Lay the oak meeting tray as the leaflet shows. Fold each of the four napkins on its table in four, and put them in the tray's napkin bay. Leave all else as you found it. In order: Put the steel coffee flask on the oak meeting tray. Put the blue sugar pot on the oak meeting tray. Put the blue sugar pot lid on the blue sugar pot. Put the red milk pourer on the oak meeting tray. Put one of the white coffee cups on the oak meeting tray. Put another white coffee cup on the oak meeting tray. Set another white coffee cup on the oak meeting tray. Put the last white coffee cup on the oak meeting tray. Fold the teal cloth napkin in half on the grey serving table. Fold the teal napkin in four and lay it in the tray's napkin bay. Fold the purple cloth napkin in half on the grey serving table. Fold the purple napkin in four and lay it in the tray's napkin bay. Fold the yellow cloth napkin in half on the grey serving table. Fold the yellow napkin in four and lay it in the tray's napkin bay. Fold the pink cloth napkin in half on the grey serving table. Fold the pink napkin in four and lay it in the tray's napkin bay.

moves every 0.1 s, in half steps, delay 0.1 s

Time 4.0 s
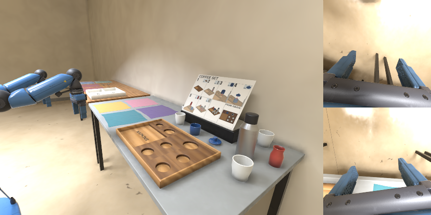C517 R384580457500600500425500566094e328544406 L282587532500600500425500566094e234552473

hold
R500496500 L500496500
R500486500e500486500 L500486500e500486500
R500472500e500472500 L500474500e500472500
R500462500e500462500 L500462498e500462500
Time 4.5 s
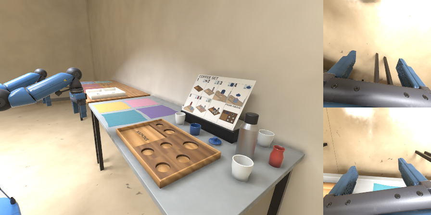C517 R385576457500600500425500566094e328541406 L282584532500600500425500566094e234549473

R498454498e500460500 L500452498e500460500
R498450498e500458502 L500450498e500458502
R500452500e502458502 L500452500e500458502
R500456500e500458500 L500458500e500460500
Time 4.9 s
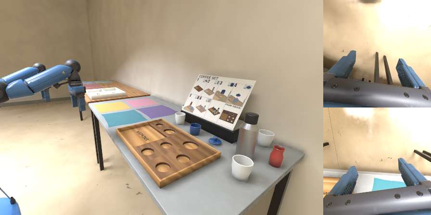C517 R384566457500600500425500566094e328532406 L282573532500600500425500566094e234540473

R500460500e500460500 L500460500e500460500
R500464500e500460500 L500462500e500460500
R500462500e500460500 L500462500e500460500
R500460498e500460500 L498462500e500460500
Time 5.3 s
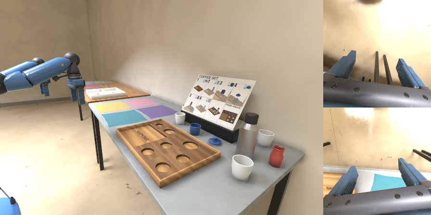C517 R384557457500600500425500566094e328523406 L282564532500600500425500566094e234531473

R500458498e500460500 L498458498e500460500
R500460500e500460500 L500460498e500460500
R500458500e500460500 L500460500e500460500
R500460500e500460500 L500460500e500460500
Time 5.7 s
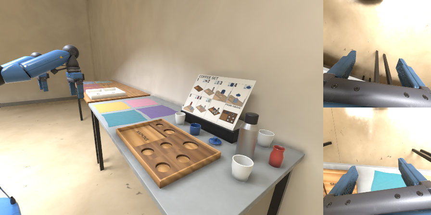C517 R384548457500600500425500566094e328514406 L282556532500600500425500566094e234522473

R500460500e500460500 L500460500e500460500
R498468500e498462498 L500466500e500462498
R498478498e497468497 L500478500e497468497
R500490498
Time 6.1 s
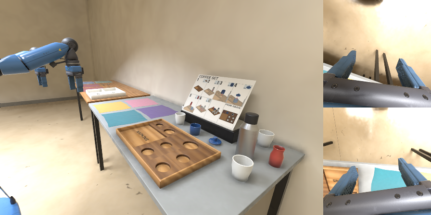C517 R384541457500600500425500566094e328506406 L282548532500600500425500566094e234514473

hold
L500498500
R500498502
hold
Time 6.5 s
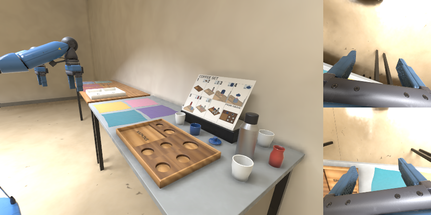C517 R385541457500600500425500566094e328506406 L282548532500600500425500566094e234513473

hold
B502498499
B504493498
B508488496
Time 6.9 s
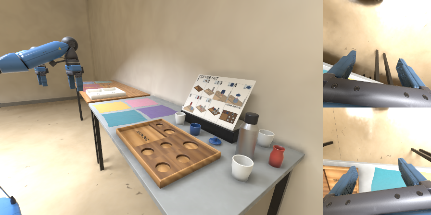C517 R385541457500600500425500566094e328506406 L282548532500600500425500566094e234513473

B511484495
B515479493
B517475492
B520471491
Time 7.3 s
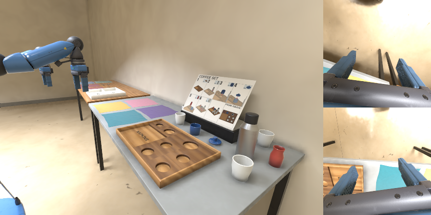C517 R396541453500600500426500568094e337506403 L295548530500600500426500568094e243513472

B522468490
B524464488
B525461487
B528458487
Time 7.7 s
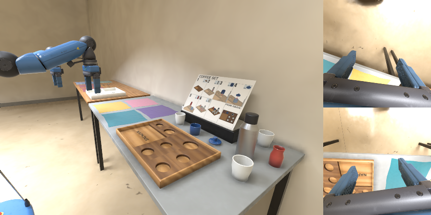C517 R415541445500600500429500570094e354506398 L317548525500600500429500570094e263513469

B530456486
B531454485
B531453484
B532452485
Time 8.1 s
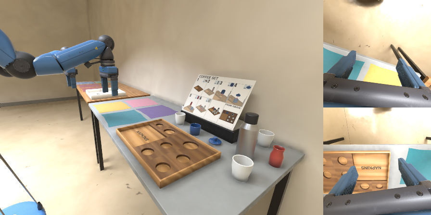C517 R442541434500600500432500573094e377506389 L347548518500600500432500573094e290513465

B533451485
B533451484
B532451484
B532452484
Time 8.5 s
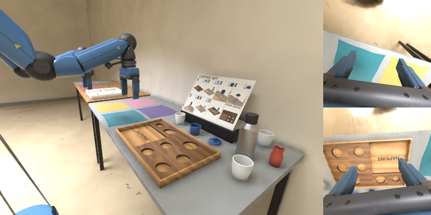C517 R473541418500600500436500577094e409506375 L383548507500600500436500577094e326513456

B531454485
B530456486
B528458487
B527460487
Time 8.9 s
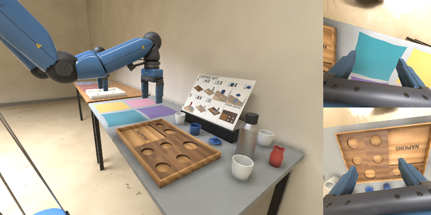C517 R498541404500600500439500580094e432506364 L412548497500600500439500580094e353513449

B525463488
B523466489
B520470490
B517474491
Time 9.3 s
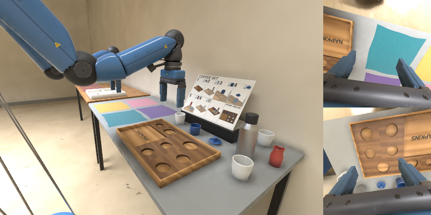C517 R515541393500600500442500581094e446506357 L432548489500600500442500581094e369513443

B515478493
B512483494
B509487496
B506492497
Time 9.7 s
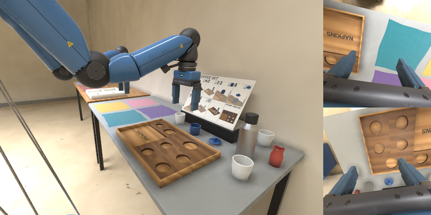C517 R526541386500600500444500583094e457506350 L445548483500600500444500583094e382513439

hold
hold
hold
hold
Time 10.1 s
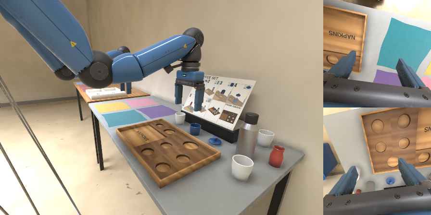C517 R527541385500600500444500583094e460506349 L447548483500600500444500583094e385513438

hold
hold
hold
hold
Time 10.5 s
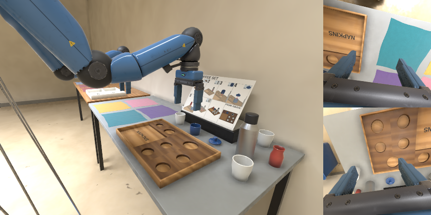C517 R527541385500600500444500583094e459506349 L446548483500600500444500583094e385513438

hold
hold
hold
B503499500
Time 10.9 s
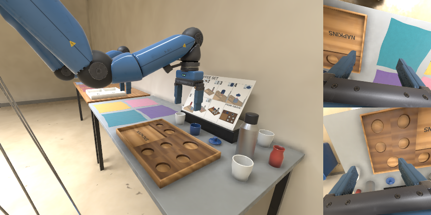C517 R527541385500600500444500583094e460506349 L447548483500600500444500583094e385513438

B507497500
B511495499
B515494499
B519492499
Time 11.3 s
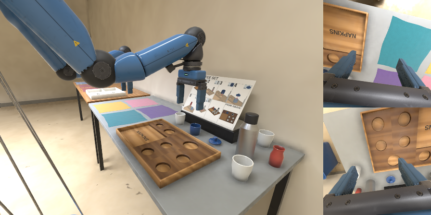C517 R531541385500600500444500583094e464506350 L451548484500600500444500583094e390513439

B522491499
B524490499
B526489499
B529488499
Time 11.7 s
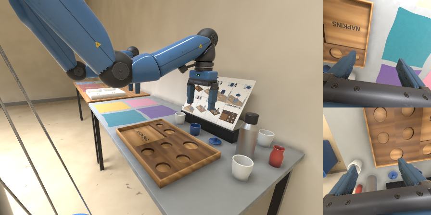C517 R543541387500600500444500583094e475506352 L463548486500600500444500583094e401513441

B531488499
B532487498
B532487498
B532487499
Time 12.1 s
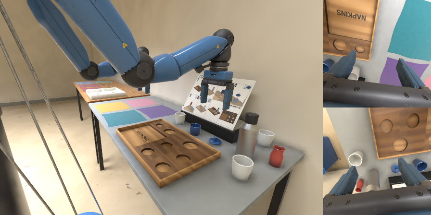C517 R558541389500600500445500583094e490506354 L479548488500600500445500583094e417513444

B532487499
B531487498
B530487498
B528488499
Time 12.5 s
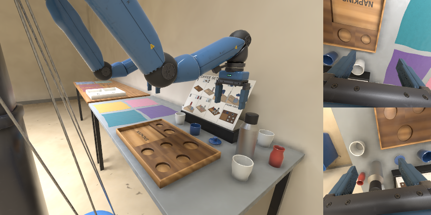C517 R571541391500600500445500584094e502506356 L492548491500600500445500584094e428513446

B525489499
B523491499
B520492499
B517493499
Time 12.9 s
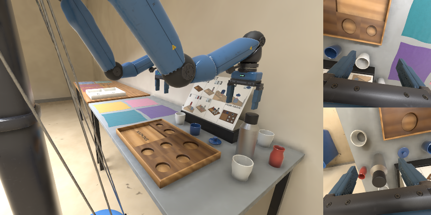C517 R585541393500600500445500584094e516506359 L506548493500600500445500584094e443513449

B513495500
B510496500
B505498500
hold
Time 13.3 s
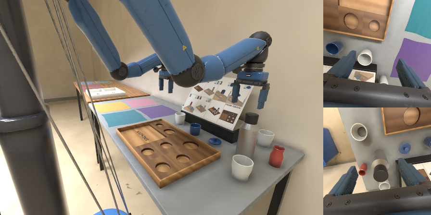C517 R590541394500600500446500584094e521506359 L511548494500600500446500584094e448513450

hold
hold
hold
hold
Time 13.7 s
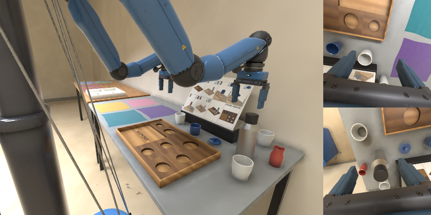C517 R589541394500600500445500584094e521506359 L510548493500600500446500584094e448513450

hold
R507506505
R514510509
R522516516
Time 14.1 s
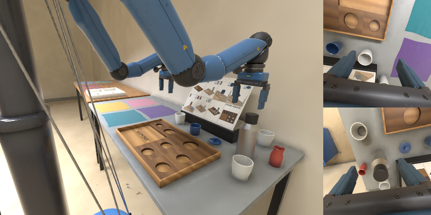C517 R591542395500600500446500584094e522505360 L510548494500600500446500584094e448513450

R531522522
R540530526
R545536529
R536542525
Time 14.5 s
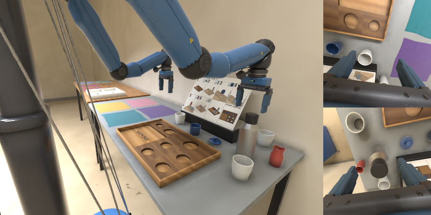C517 R599549400500600500446500584094e528498364 L510548494500600500446500584094e448513449

R524544517
R512544508
R505540503
R500534500
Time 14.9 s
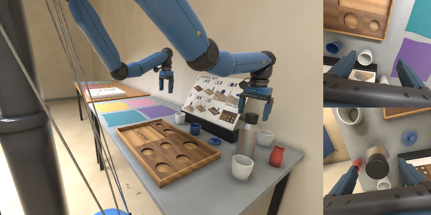C517 R602559403500600500446500584094e532494366 L510548494500600500446500584094e448513450

R498524500
R500512500
hold
hold
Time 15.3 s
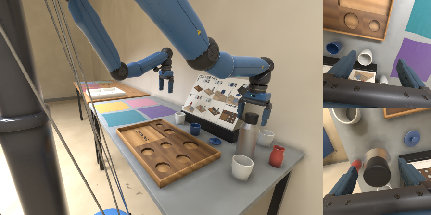C517 R603562403500600500445500584094e532494366 L510548494500600500446500584094e448513449

R498498498
hold
hold
R500500500500500500460
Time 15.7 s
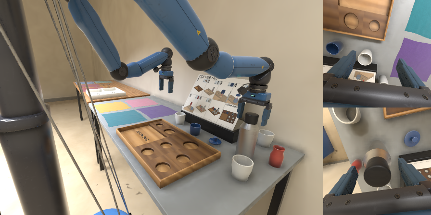C517 R602562403500600500446500584094e532494366 L510548494500600500446500584094e448513450

R500500500500500500460
R500500500500500500460
hold
R500498500500500500460
R500498500500500500460
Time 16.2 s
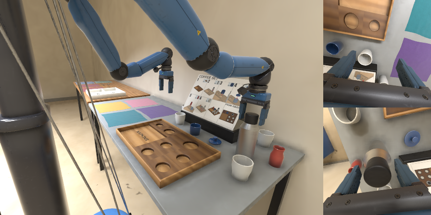C517 R602562403500600500446500584063e532494366 L510548494500600500446500584094e448513450

R500498500500500500460
R500500500500500500460
R500500500500500500490
R500500500500500500490
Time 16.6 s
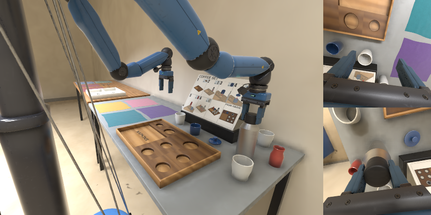C517 R602562403500600500446500584051e532494366 L510548494500600500446500584094e448513450

R500500500500500500490
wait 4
R500488500
R500474500
R500454500
R492440502
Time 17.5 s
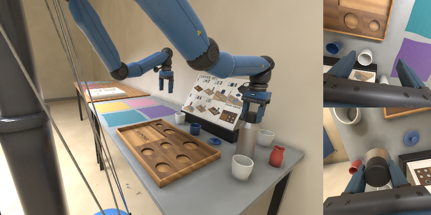C517 R603559403500600500446500584051e532494366 L510548494500600500446500584094e448513450

R475444505
R455458510
R437478513
R428492517
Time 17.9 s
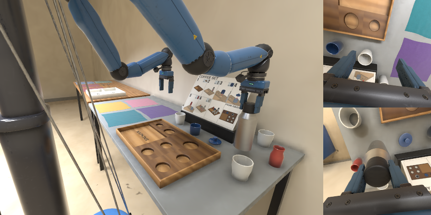C517 R597549404500600500445500584051e528498366 L510548494500600500446500584094e448513450

R424500518
R424502518
R422502519
R422500519
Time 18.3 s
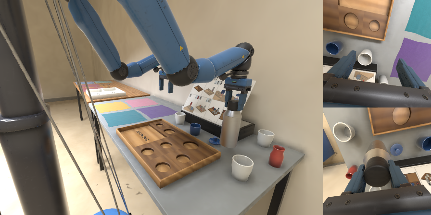C517 R581549408500600500446500584051e516507364 L510548494500600500446500584094e448513450

R424500516
R424500516
R424500518
R424500518
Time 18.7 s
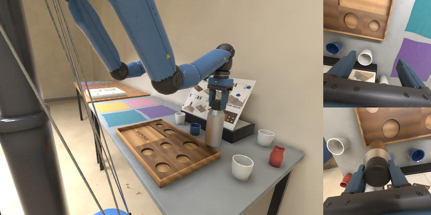C517 R564550412500600500446500584051e505513363 L510548494500600500446500584094e448513450

R432502517
R442506515
R452508512
R459512509
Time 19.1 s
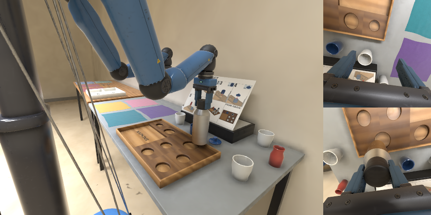C517 R549551416500600500446500584051e497516361 L510548494500600500446500584094e448513450

R467512509
R475508505
R486502503
hold
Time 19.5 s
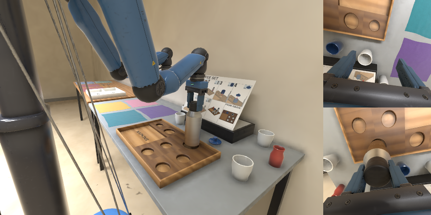C517 R541554418500600500445500584051e492518359 L510548494500600500446500584094e448513450

hold
hold
R500504502
R501510504
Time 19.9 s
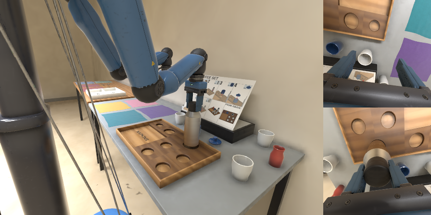C517 R541555418500600500446500584051e492518359 L510548494500600500446500584094e448513450

R499510504
R498510502
R500510500
R500510498
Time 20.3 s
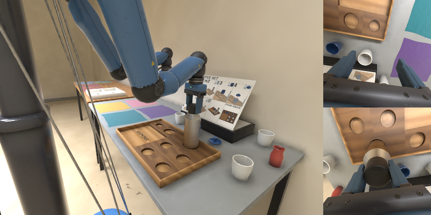C517 R541557419500600500446500584051e492518359 L510548494500600500446500584094e448513449

R498510498
R498508500
R500504500
R500498500
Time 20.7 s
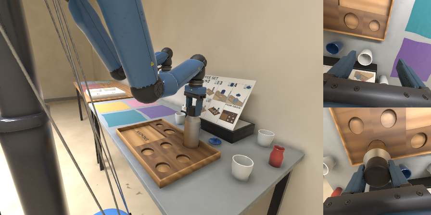C517 R541560419500600500446500584051e492518359 L510548494500600500446500584094e448513449

hold
hold
R500500500500500500531
hold
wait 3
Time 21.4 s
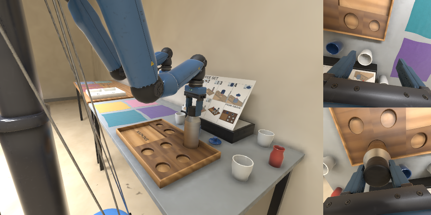C517 R541560419500600500446500584061e492518359 L510548493500600500446500584094e448513449

hold
hold
hold
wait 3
R500490500 L503500497
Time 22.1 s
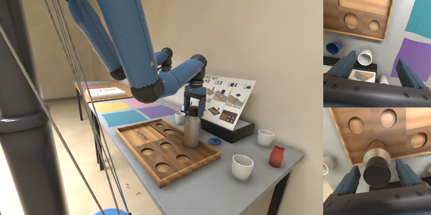C517 R541560419500600500446500584082e492518359 L510548494500600500446500584094e448513449

R502476502 L509498492502502498500
R507464503 L514498489
R511456506502500498500 L517498486501504496500
R530454514503500495500 L521498481503504493500
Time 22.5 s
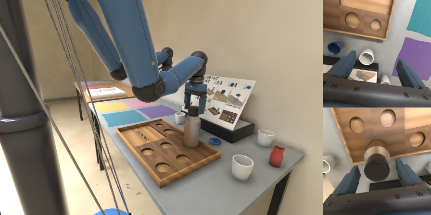C517 R542556419500600500446500584082e493518360 L512548492501600501446500584094e448513449

R551456520505500493500 L526498476503504493500
R570462520506502491500 L533496472503506493500
R583466513506504489500 L539496471505508493500
R588474491507504486500 L542496466504508491500
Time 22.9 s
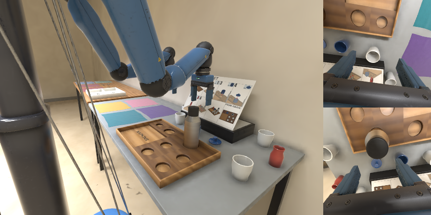C517 R555545423506600504446500584082e502513366 L519548486507600503450501587094e450514446

R589484469509506486500 L543496462504508489500
R586490453507510484500 L545494460504508489500
R581492448507510484500 L545494462506508489500
R580494446507510484500 L545494462506508491500
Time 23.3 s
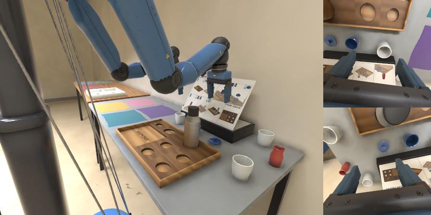C517 R574542416517598508451501587082e507512363 L529547478514599506456501590094e451514442

R583494447507510484500 L545496462504508491500
R583494449507510484500 L547496463504508489500
R583496447507510484500 L545496464504508489500
R583494447507510484500 L541496465504508491500
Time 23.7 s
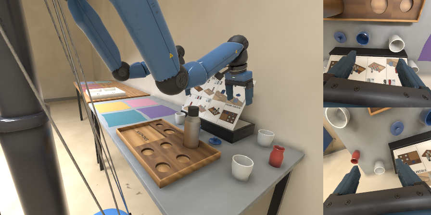C517 R590541406528595512457501590082e510512359 L538546471521597508461501592094e454513440

R581492448507510484500 L536496468504508491500
R579492448507508484500 L533496471504506491500
R573494452505508487500 L528496476503506493500
R563494460506508489500 L522496481503504493500
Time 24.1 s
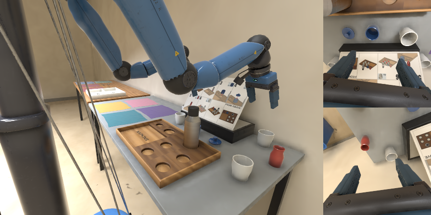C517 R611540393540590515465501594082e518509354 L547545463529595510466500594094e456512437

R551494469504506489500 L519496484503504495500
R536496476502504491500 L514498489502504498500
R523496485503504495500 L509498492
R510498492502502498500 L503500495500500498500
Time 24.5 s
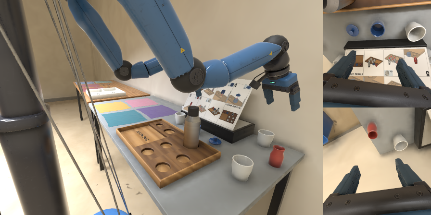C517 R620539387546587515468500595082e520508352 L551545460532594511469500595094e457512436

hold
hold
hold
hold
